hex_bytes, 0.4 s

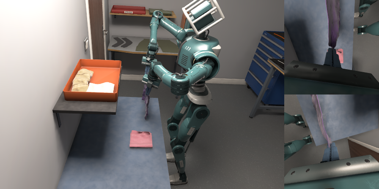R 76 755 1412, -16 98 -13, -99 -16 1, 2. L 80 754 1139, -17 98 10, 93 19 -31, 2. Base. Camera 1028, 3 56 83, 100 -6 0

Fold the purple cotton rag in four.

7E78E19AB7547FD7EEFFD78474D9AD8AB7C37F9FFF800800800
